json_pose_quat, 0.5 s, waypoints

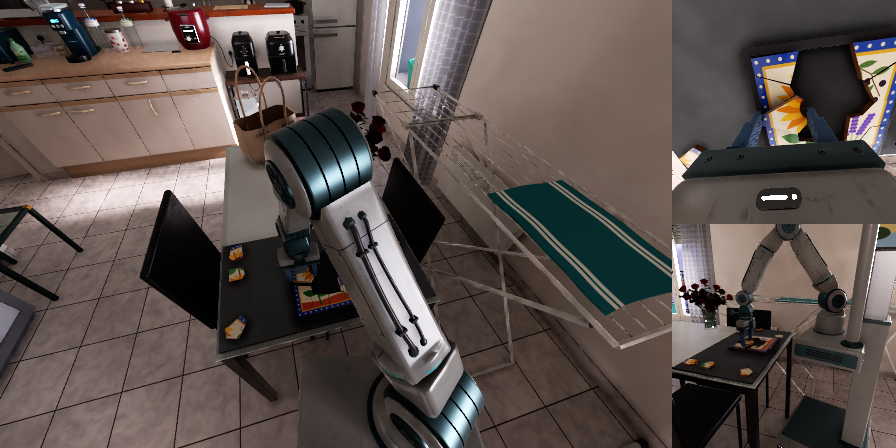R 418 234 811, 0 0 -100, 19 -98 0, 63. Base. Camera 2 147 1490, 68 -3 -74, -4 -100 0
{"arm": {"position": [0.418, 0.234, 0.811], "rotation": [0.000, 0.996, 0.094, 0.001], "gripper": 0.063}, "base": [0.000, 0.000, 0.000]}

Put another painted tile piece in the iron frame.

{"arm": {"position": [0.414, 0.230, 0.807], "rotation": [0.002, 0.994, 0.108, -0.001], "gripper": 0.059}}
